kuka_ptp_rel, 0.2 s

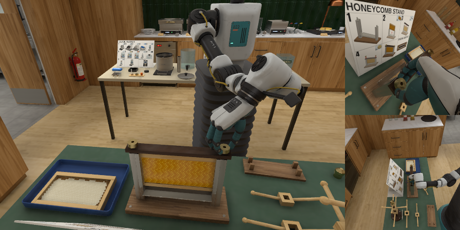R joints 52 -13 58 -46 -104 73, 606 -220 251, 0 1 -100, 21 -98 -1, 22, tips 15 28 124, 23 65 125, 5 65 125, -10 43 56, -22 42 51. Torso joints 414. Base. Camera 1013 -395 599, -86 7 -50, 9 100 -2

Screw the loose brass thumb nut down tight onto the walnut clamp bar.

PTP_REL {A1 -3.26, A2 -0.02, A3 6.96, A4 1.48, A5 3.48, A6 -11.01}
GRIP(24.6)
SET_thumb({thumb_x -2.1, thumb_y -12.4, thumb_z 2.2})
SET_index({index_x 0.9, index_y 6.1, index_z 1.0})
SET_middle({middle_x 0.0, middle_y 6.1, middle_z 1.1})
SET_ring({ring_x 0.1, ring_y -1.7, ring_z 0.8})
